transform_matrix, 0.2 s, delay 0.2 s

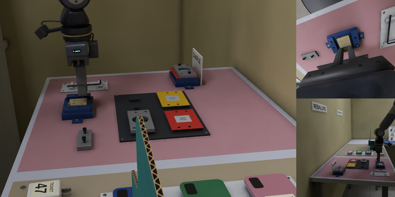R 410 -34 57, 1 0 -100, 31 95 0, 17. Camera 204 -869 368, 38 85 -37, 91 -42 -2
matrix: -0.951 0.309 0.008 0.410 0.309 0.951 -0.003 -0.034 -0.008 0.000 -1.000 0.057; gripper: 0.017

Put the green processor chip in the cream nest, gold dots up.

matrix: -0.954 0.299 0.008 0.397 0.299 0.954 -0.003 -0.030 -0.008 -0.001 -1.000 0.042; gripper: 0.014
